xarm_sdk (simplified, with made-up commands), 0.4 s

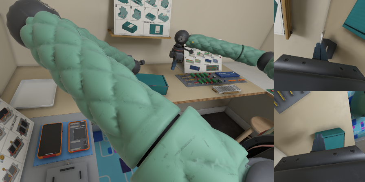R 796 -377 149, 0 1 -100, -88 47 1, 0. L 940 -70 161, 90 -28 -34, -32 11 -94, 0. Base. Camera 122 426 600, 66 -51 -56, -54 -83 13
right.set_servo_cartesian([796.5, -377.3, 148.7, 179.6, 0.6, -117.8])
right.set_gripper_position(0)
left.set_servo_cartesian([939.5, -69.7, 161.4, -109.9, 0.3, -107.6])
left.set_gripper_position(0)
base.move(0.0, 0.0, 0.0)

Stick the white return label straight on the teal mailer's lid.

right.set_servo_cartesian([796.5, -377.0, 148.7, 179.6, 0.5, -117.8])
left.set_servo_cartesian([872.4, -139.2, 163.9, -110.0, 0.4, -112.2])
